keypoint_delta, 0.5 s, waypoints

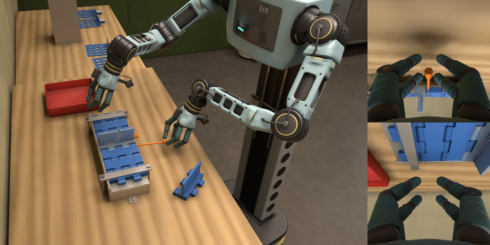R -274 681 1003, -47 87 -18, 35 -1 -94, 25, tips 19 -20 132, 19 21 131, -19 21 131, -19 -21 131. L -6 789 953, -47 87 -17, 35 0 -94, 23, tips 19 20 131, 19 -20 131, -19 -18 130, -19 17 130. Base. Camera 836, 3 60 80, 100 -5 0

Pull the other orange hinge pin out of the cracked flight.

R500500500498500504502500496 L439469518503500496499500504t500501500i500499500m500497501r500503501 B500500500
